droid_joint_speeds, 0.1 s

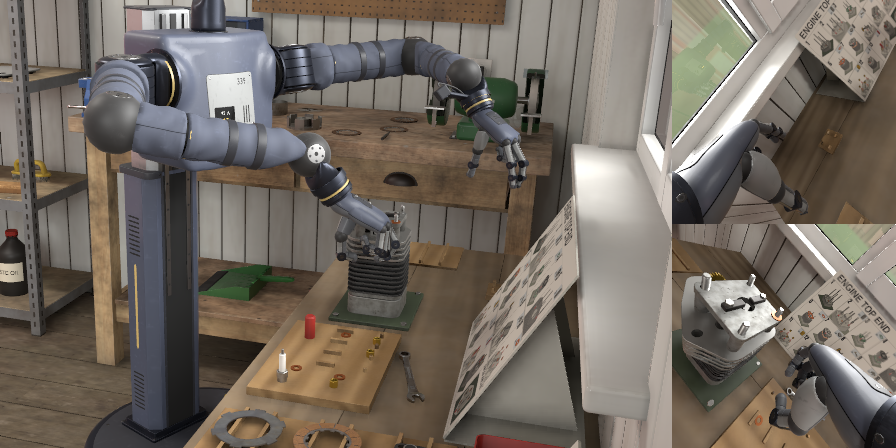R joints 88 42 -100 103 71 -45 24, 559 -92 119, 0 0 -100, 72 70 0, 15, tips 18 25 106, 17 68 107, 7 43 74, -10 40 66, -21 39 60. L joints 104 70 -104 109 70 -59 43, 555 332 207, -1 0 -100, -100 4 1, 94, tips 15 8 124, 24 -101 125, 6 -101 125, -10 -41 66, -21 -39 60. Torso joints 638. Base. Camera 1395 -1182 608, -61 74 -29, 76 65 4

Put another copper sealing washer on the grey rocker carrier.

[-0.41, 0.15, -0.06, -0.10, -0.59, 0.22, 0.40, 0.84, 0.000, 0.000, 0.000, 0.000, 0.000, 0.000, 0.000, 0.000, 0.000, 0.000, 0.000, 0.000, 0.000, 0.000, 0.000, 0.00, 0.00, 0.00, 0.00, 0.00, 0.00, 0.00, 0.02, 0.000, 0.000, 0.000, 0.000, 0.000, 0.000, 0.000, 0.000, 0.000, 0.000, 0.000, 0.000, 0.000, 0.000, 0.000, 0.001, 0.000, 0.000, 0.00]
